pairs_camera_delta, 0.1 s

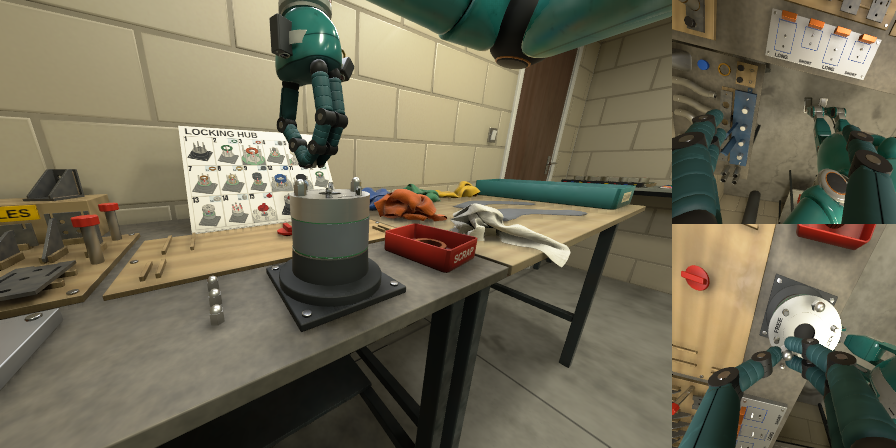R -35 -91 294, 0 97 26, 78 16 -60, 2, tips 0 -10 145, 12 9 147, -12 9 147. L -460 -193 -229, 0 96 26, 77 -17 62, 126, tips 0 75 145, 12 -74 147, -12 -74 147. Base. Head -40 15. Camera 1017, 0 -97 -26

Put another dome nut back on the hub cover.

R: position x=+20 y=+1 z=+25 rotation rx=+0.5 ry=-9.2 rz=-2.5 grip=-2 thumb thumb_x=+0 thumb_y=+6 thumb_z=-2 index index_x=+0 index_y=-5 index_z=-2 middle middle_x=+0 middle_y=-5 middle_z=-2 | L: position x=+0 y=+0 z=+0 | base forward=+0 left=+0 turn_left=+0.0
